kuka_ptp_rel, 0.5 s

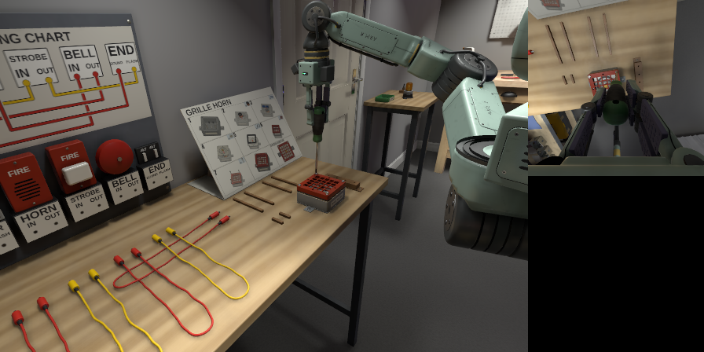R joints 62 112 -67 89 -66 112 34, 692 -108 234, 0 0 -100, 4 -100 0, 31. Torso joints 615. Base. Camera 130 483 449, 73 -52 -44, -60 -80 -6

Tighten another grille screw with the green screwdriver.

PTP_REL {A1 0.38, A2 -0.47, A3 0.59, A4 0.50, A5 0.04, A6 0.39, A7 -60.96}
GRIP(21.8)
